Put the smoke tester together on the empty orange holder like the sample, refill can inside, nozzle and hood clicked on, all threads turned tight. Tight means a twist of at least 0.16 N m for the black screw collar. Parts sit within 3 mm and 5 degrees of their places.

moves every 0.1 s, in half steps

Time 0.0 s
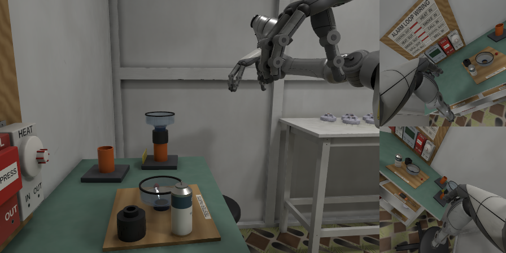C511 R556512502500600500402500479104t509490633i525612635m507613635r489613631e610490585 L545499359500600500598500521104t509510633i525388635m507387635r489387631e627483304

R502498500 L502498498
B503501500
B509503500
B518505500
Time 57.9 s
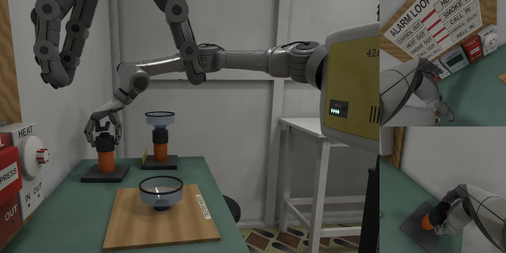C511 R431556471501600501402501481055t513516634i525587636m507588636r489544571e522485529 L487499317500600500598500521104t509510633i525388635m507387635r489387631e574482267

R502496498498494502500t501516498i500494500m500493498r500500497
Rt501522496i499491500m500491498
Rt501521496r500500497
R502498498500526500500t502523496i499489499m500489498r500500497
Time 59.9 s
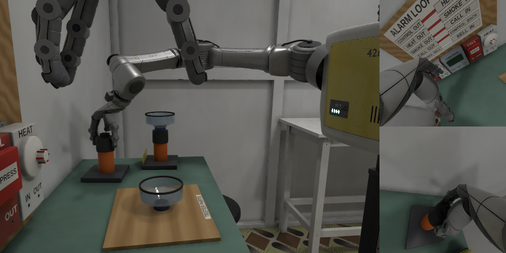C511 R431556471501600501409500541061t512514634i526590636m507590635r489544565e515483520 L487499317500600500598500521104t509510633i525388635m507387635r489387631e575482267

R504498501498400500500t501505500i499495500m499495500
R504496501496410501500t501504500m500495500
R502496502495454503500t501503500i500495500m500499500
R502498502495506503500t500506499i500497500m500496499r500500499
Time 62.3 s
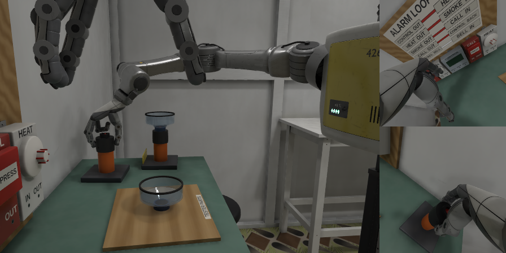C511 R431556471501600501401501487055t513516634i526587636m507587636r489544571e522485529 L487499317500600500598500521104t509510633i525388635m507387635r489387631e574482267

R502496500t501516497i499494499m500493498r500500497
Rt501522496i499490499m500489497
Rt501521496m500490498r500500497
R502498498500520500500t501522496i499489499m500489498r500500497
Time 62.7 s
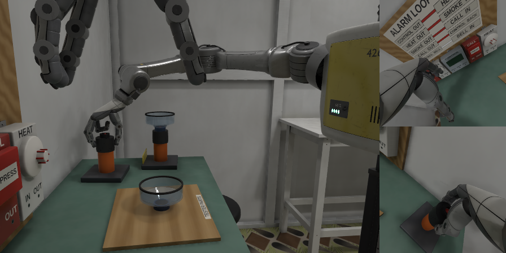C511 R431556471500600500402500479052t513518634i526586635m507586635r489544568e523486530 L487499317500600500598500521104t509510633i525388635m507387635r489387631e574482267

R502498498500556500500t501522496r500500497e480498476
R502496498502584500500t501522496r500500497
R502498498502600500500t501522496r500501497
R502498498502608500500t501522496r500501497
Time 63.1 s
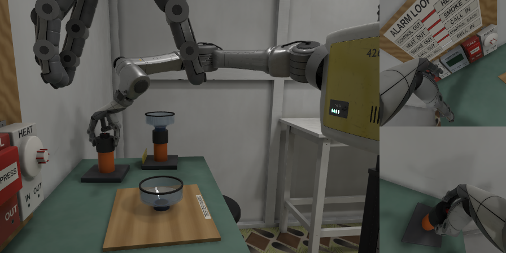C511 R431556471500600499406501534052t513518634i526586635m507586635r489544564e517485523 L487499317500600500598500521104t509510633i525388635m507387635r489387631e574482267

R502496500502610500500t501522496r500501497
R502496500502610498500t501515498i499493500m500492499r500500499
R502496500504608499500t500505500i500498500m500498500r500500501
R504498501504596499500t500501500i500501500m500501500
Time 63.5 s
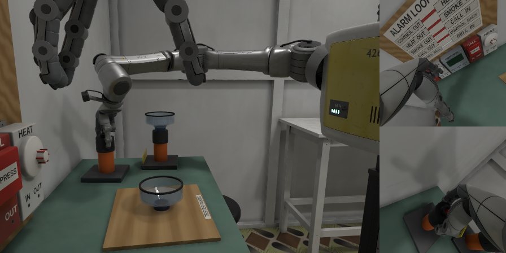C511 R431556471500600499460501592053t513517634i526586635m507586635r489545562e506487505 L487499316500600500598500521104t509510633i525388635m507387635r489387631e574482267

R504498501502560498500t500501500
R504498501502514498500t500500499i500501500m500501500
R504498501502456500500i500501500m500501500
R504498503500410500500t500498500i500503500m500503500
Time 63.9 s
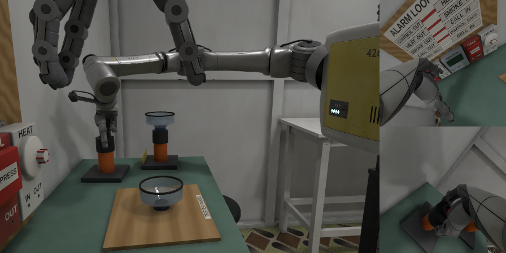C511 R431556471500600500472500596056t513516634i526588635m507588635r489545563e505488501 L487499316500600500598500521104t509510633i525388635m507387635r489387631e574482267

R504498503500392500500
R504498503498390500500m500501500
R504498501498388500500t500498500i500499500m500499500r500499503
R504498501498390500500t500502500i499498500m500498500r500498508
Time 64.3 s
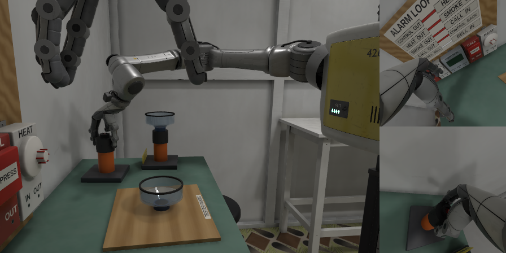C511 R431556471501600501410500545060t512513634i526590635m507590635r489545564e515484520 L487499317500600500598500521104t509510633i525388635m507387635r489387631e575482267

R504498501498396500500t501505500i499495500m500495500
R502498500496404501500i500495500m500495500
R502496502495446503500t500501500i500499500m500499500
R502496500495498503500t500507499i500497500m500497499r500501499
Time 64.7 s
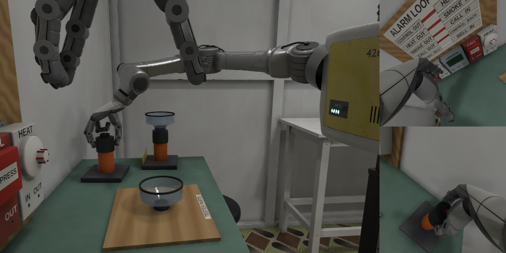C511 R431556471500600501401501484055t513516634i526587635m507587636r489543571e522486529 L487499317500600500598500521104t509510633i525388635m507387635r489387631e574482267

R502498498498544502500t501516498i499494500m500494499r500500497
R502498498500578500500t501522496i499490499m499490498r500500497
R502496498500594500500t501520497r500500497
R500496500502600500500t501521496i499488498m500488497r500500497
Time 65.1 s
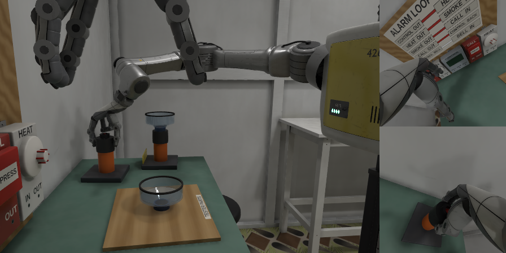C511 R431557471500600499403501524052t513518634i526586636m507587635r489543568e517484523 L487499317500600500598500521104t509510633i525388635m507387635r489387631e574482267

R500496500502600500500t501521496r500500497
R502496500502598500500t501519497i499490499m500490498
R502496500504586499500t500508499i499496500m499496500r500501500
R504496501504572499500t500501500i500501500m499501500r500500502
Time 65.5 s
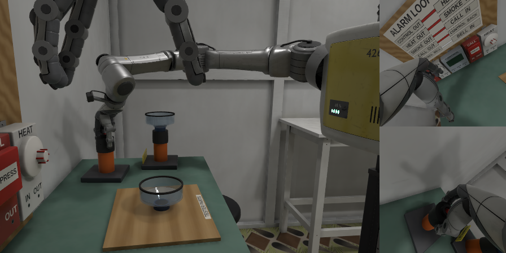C511 R431557471500600499449501586052t513517634i526585635m507586635r489544565e508486508 L487499316500600500598500521104t509510633i525388635m507387635r489387631e574482267

R504496501502546500500t500501500
R504496501502518500500t500500499i500502500m500501500
R504498501502474500500t500500499m500501500
R502498500500430500500t500498500i499503500m500503500
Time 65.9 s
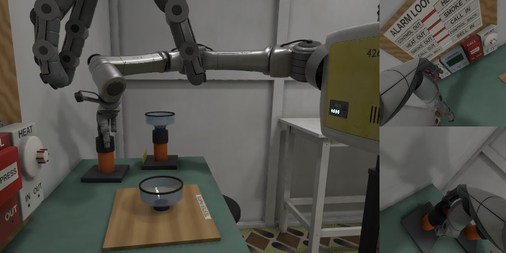C511 R431556471500600500466500594056t513516634i526588635m506588635r489543567e506487505 L487499316500600500598500521104t509510633i525388635m507387635r489387631e574482267

R504498503500408500500m500503500
R504498503500400500500i500501500
R504500501498400500500t500498500m500499500r500500502
R502500500498400500500t500501500i500499500r500500505
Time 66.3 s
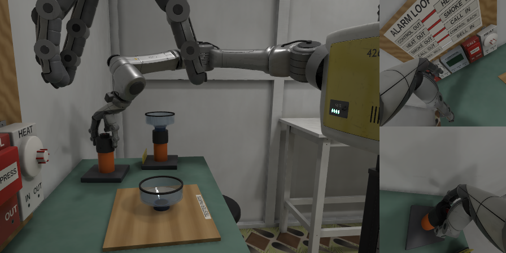C511 R431557471501600501410500543060t513513634i526590635m506590635r489543567e515484520 L487499317500600500598500521104t509510633i525388635m507387635r489387631e575482267

R502498500498402500500t501505500i500496500m500496500r500500504
R504496501496406499500i500495500m500495500
R502496502496434501500i500495500m500495500
R500496502495472503500t500503500i499498500m501498500
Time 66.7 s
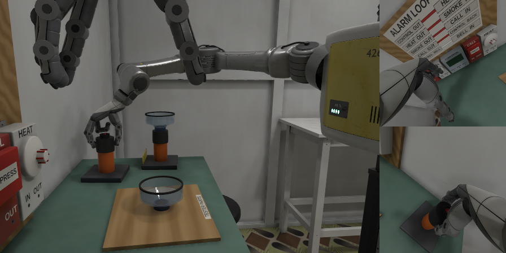C511 R431557471501600501401502485055t513517634i526587636m506588636r489543571e522487529 L487499317500600500598500521104t509510633i525388635m507387635r489387631e574482267

Rt501513499i499495500m500495499r500500497
Rt501521497i499491499m500492498
Rt501521497m500491498r500500497
R502498498500516502500t501521496i499489498m500490497r500500497
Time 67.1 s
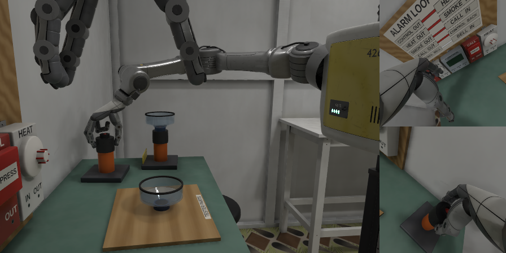C511 R431557472500600500402500478052t513518634i526586636m506586635r489543569e523487530 L487499317500600500598500521104t509510633i525388635m507387635r489387631e574482267

R502498498500540502500t501519497i499490499m500490498r500500497
R502496498500554500500t501519497i499491499m500491498r500500497
R502496498502558500500t501518497r500501497
R502498498502560500500t501518497r500501497
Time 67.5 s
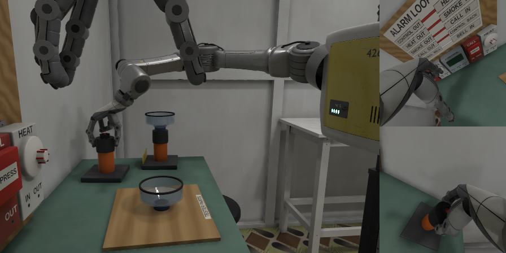C511 R431557471500600499401500514052t513518634i526586636m507586635r489544564e519485526 L487499317500600500598500521104t509510633i525388635m507387635r489387631e574482267

R502496500502564500500t501517497r500501497
R502496500502560500500t501517497m500492498
R502496498502552500500t501517497r500501498
R502496500502542500500t501517497i498492499
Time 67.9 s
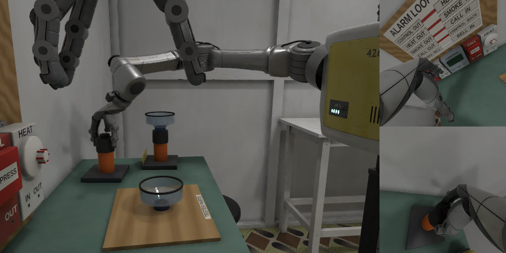C511 R431557471500600499416500554052t513517634i527585636m508586635r489545561e514485519 L487499316500600500598500521104t509510633i525388635m507387635r489387631e574482267

R502496500502534500500t501518497r499502499
R502496500502522500500t502517497m499492499
Rt502518497r500501500
R502498498t502518497m499493499
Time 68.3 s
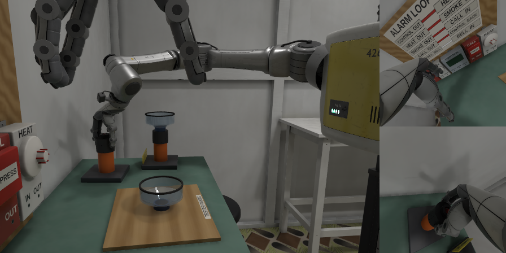C511 R431557472500600500425500566052t513517634i527585636m507586635r489547560e511485515 L487499317500600500598500521104t509510633i525388635m507387635r489387631e574482267

hold
Rt502516498i498493499m499494499
R502498500500504500500t501507500i499497500m500497500
Rt500499500i501500500m501500500
Ri500501500
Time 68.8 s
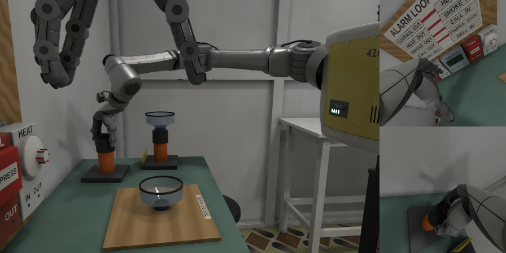C511 R431556471500600500426500567054t513516634i527586636m507586636r489547560e511485515 L487499316500600500598500521104t509510633i525388635m507387635r489387631e574482267

Rm500501500
Rt500499500i499501500
Ri500502500m499502500
Rt499494500i500505500m500506500r500499502
R502494500t499492500i499508500m500508500r500498505
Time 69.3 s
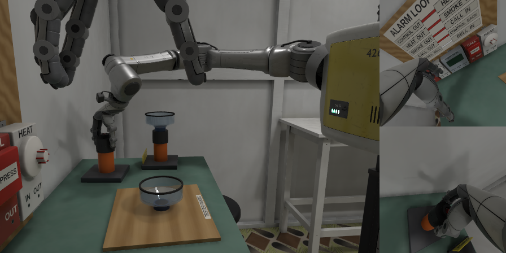C511 R431557471500600500426500567060t512513634i527589636m507590636r489547561e511485514 L487499316500600500598500521104t509510633i525388635m507387635r489387631e574482267

R504484501i499506500m500505500r500499506
R504470501r500499506
R502454500t500499500r500499505
R502450500r500498504
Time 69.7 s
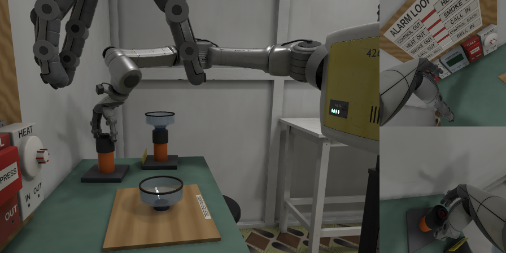C511 R431549471500600500426500567072t511507634i526595636m507595636r489544569e512482515 L487499317500600500598500521104t509510633i525388635m507387635r489387631e574482267

R502460498r500499503
R502476498
hold
hold
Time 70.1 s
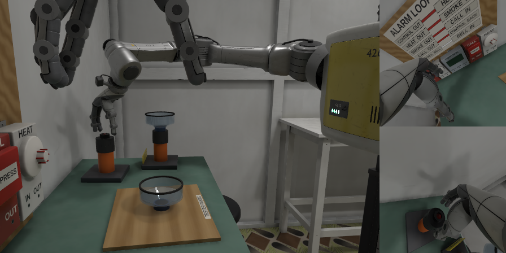C511 R431545471500600500426500567072t511507634i526595636m507595636r489544571e512480515 L487499316500600500598500521104t509510633i525388635m507387635r489387631e574482267

hold
Ri500502500
Rt498490499i500514496m500508498r500500505
Rt496474495i499528490m500521494r499507525
Rt495464488i499535484m500537485r497543548
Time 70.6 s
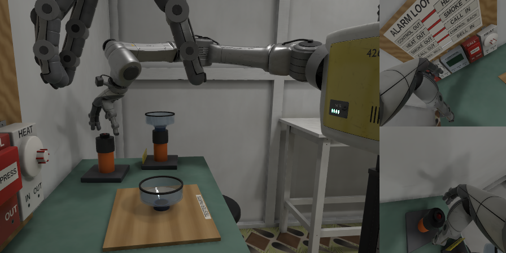C511 R431545471500600500426500567104t509488632i525616629m507610632r489546590e512480515 L487499317500600500598500521104t509510633i525388635m507387635r489387631e574482267

Rt496467483i499530483m499534483r496586535
Rt498480486i500520486m499525483r499582511
Ri500510492r503555487
Rt500497496r503521489
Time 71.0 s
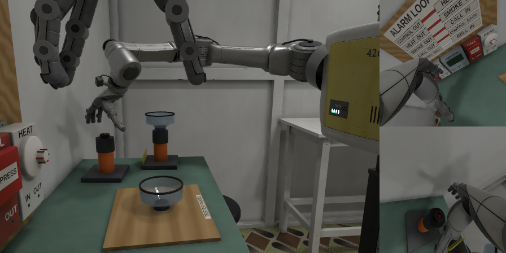C511 R431545471500600500426500567104t506462616i525642612m506642613r487638612e512480515 L487499317500600500598500521104t509510633i525388635m507387635r489387631e574482267

Rm500502499r502509494
R502496500t500500499i500498502m500499501r501500501
R507490497500498500500t500503502i500494506m500496505r500495506
R512482490500496500500t501506504i500491508m500492508r500491509
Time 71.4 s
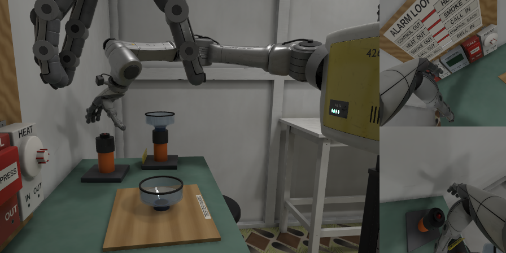C511 R432544471500600500425500567104t506463616i525639616m506640615r488639613e512479515 L487499317500600500598500521104t509510633i525388635m507387635r489387631e574482267

R527478472500490500500t500507507i500489509m500490509r500490509
R544478453500482500500t501511509i500489509m500489509r500489509
R557484437500476500500t501512507i500489508m500489508r500489508
R565490426500470500500t501510505i500495504m500495504r500495504
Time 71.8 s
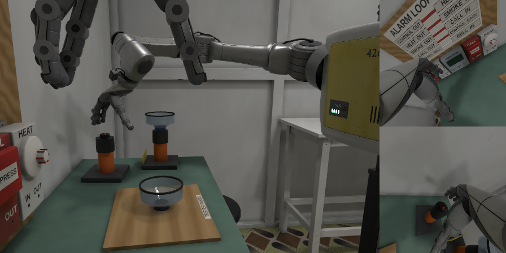C511 R441541460499600500416499555104t507476626i525625627m506626627r489625624e513477516 L487499317500600500598500521104t509510633i525388635m507387635r489387631e574482267

R568496422500466498500i500496503m500495503r500496502
R568500422498466498500t499500501i500499500m501500500
R568504422498466498500t498498499i500495502m500498501
R567506424500464498500t499493497i500499501m500498502r500500501
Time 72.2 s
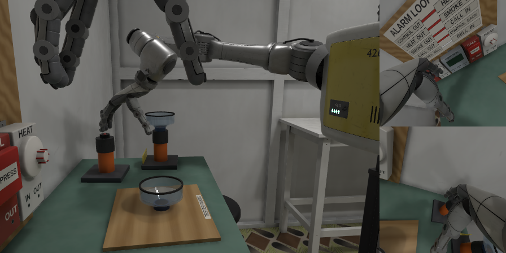C511 R454541444500600500406500535104t507478628i525622629m507624628r489623625e513476515 L487499316500600500598500521104t509510633i525388635m507387635r489387631e574482267

R565510426500464500500t500499499
R565512426498464500500t500501499
R567516426498464498500
R567520426498466498500t500503501
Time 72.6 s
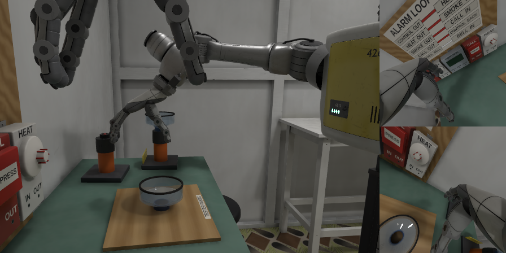C511 R468544428499600500400499508104t507478627i525622629m506622630r489623626e510477511 L487499316500600500598500521104t509510633i525388635m507387635r489387631e574482267

R565526426498468498500t500505502i500496501m500498500
R562532429500470500500t500501500i500500499m500500499
R554540442500474500500i500499500m500499500e480520460
R542546456498478500500t500499499i500502499m500501500
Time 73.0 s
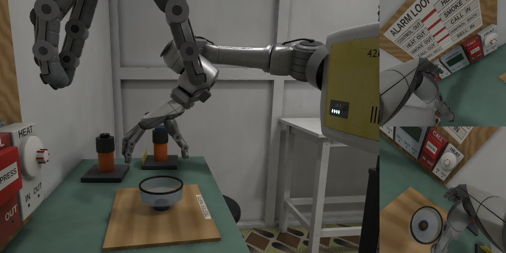C511 R482553412499600501401500483104t508480627i525621629m506621630r489623626e505481502 L487499316500600500598500521104t509510633i525388635m507387635r489387631e574482267

R524540476498486498500
R511530494m500501500
R504516501
hold
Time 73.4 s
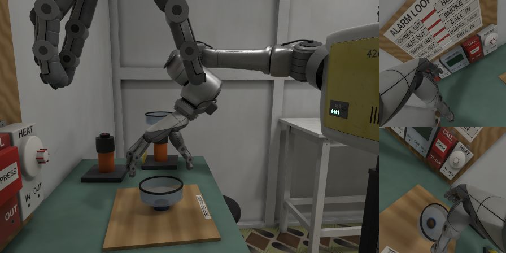C511 R484558409500600500402500479104t508480627i525621629m506622630r489623626e504485499 L487499316500600500598500521104t509510633i525388635m507387635r489387631e574482267

hold
hold
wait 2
R499498504
hold
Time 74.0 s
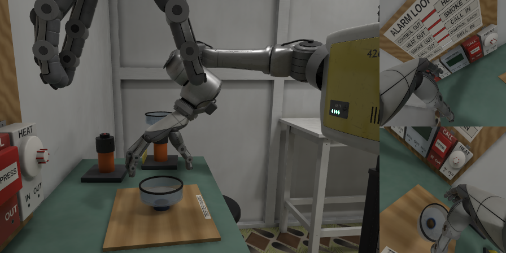C511 R484558410500600500402500479104t508480627i525622629m506622630r489623626e504485500 L487499316500600500598500521104t509510633i525388635m507387635r489387631e574482267

hold
hold
R502508502
R504520501t500502501m500499501r500497501
R504536501t501505503i500497502m500495503r500494504
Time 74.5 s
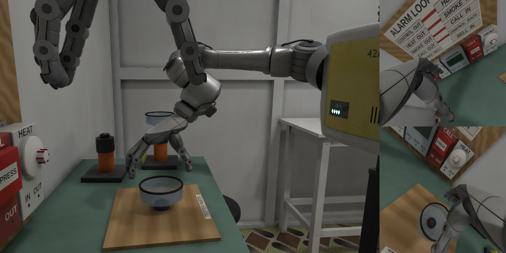C511 R484561410501600500402501479104t508481627i525622629m506622630r489622626e504487500 L487499316500600500598500521104t509510633i525388635m507387635r489387631e574482267

R502544500t501508505i500493505m500492505r500491505
R502538502t501510506i500491506m500490505r500489504
R502524502t501510503i500489504m500489502r500494502
R504510501t500498499i500494502m500495501r500496500
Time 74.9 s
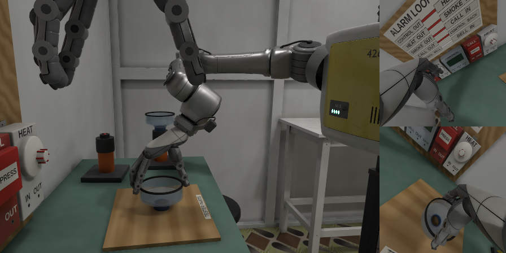C511 R484568410501600500402501479104t509489633i525612635m506612635r489611631e504492499 L487499316500600500598500521104t509510633i525388635m507387635r489387631e574482267

Rt500499499i500502499m500500501r500497500
Rt500509503i500500501m500498501
R502500502t500518505i499494502m500496501
Rt500523505i499489503m500493500
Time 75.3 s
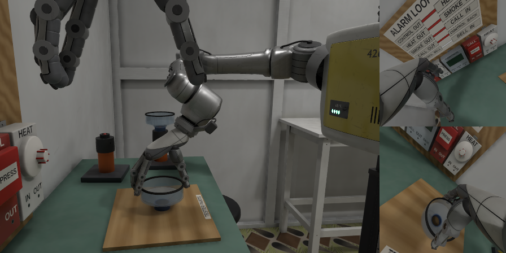C511 R484569410501600500402501479104t509489633i525612635m506611636r489609631e504492499 L487499316500600500598500521104t509510633i525388635m507387635r489387631e574482267

R500500502500500502500t500522504r500497501
Rt500523504m500492500r500496501
Rt500523504
R500498502t500523504r500497500
R500488502t500523504
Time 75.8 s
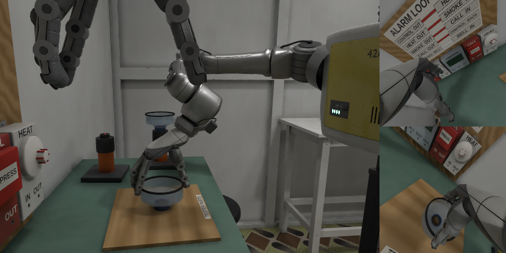C511 R484569410500600500402500479104t509490633i525611635m506611635r488608632e504492499 L487499316500600500598500521104t509510633i525388635m507387635r489387631e574482267

R499474504t500522504
R491454515t499522504r500496501
R479436531499500504500t499522504
R463432551t499522504
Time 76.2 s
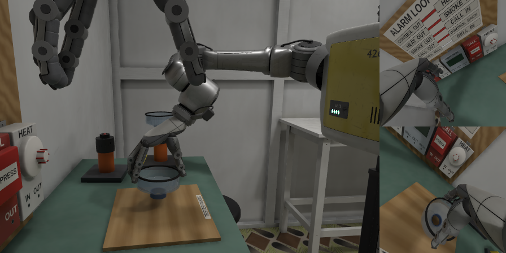C511 R481560413499600500402499479104t509490633i525611635m506611635r488608632e505486503 L487499316500600500598500521104t509510633i525388635m507387635r489387631e574482267

R453434565499500504500t499522504r501497500
R445440572497498506500t499522504
R443446574497498506500t499522504
R443450576499500506500t499522504r500496501
